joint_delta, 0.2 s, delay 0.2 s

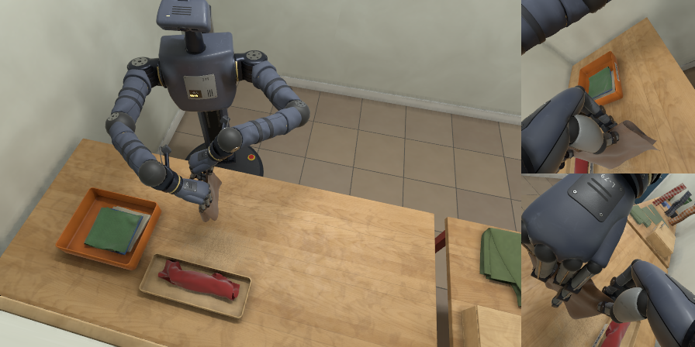R joints 99 8 -76 42 113 -82 -50, 639 13 261, 1 -1 -100, 5 100 -1, 0, tips 15 36 126, 22 51 126, 4 49 127, -12 47 121, -28 49 109. L joints 95 26 -73 82 114 -79 -35, 528 21 260, 0 0 -100, 5 100 0, 1, tips 14 -32 125, 20 -47 125, 4 -48 126, -13 -47 122, -28 -90 109. Torso joints 616. Base. Camera 1154 178 1219, -53 3 -85, 8 100 -1

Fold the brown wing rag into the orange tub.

R500502500501498501504500t501520493i498488496m501494497r500500500l500501500 L501496500497500499501499t502480494i500505498m500505497r500501500l500500500 B555495388
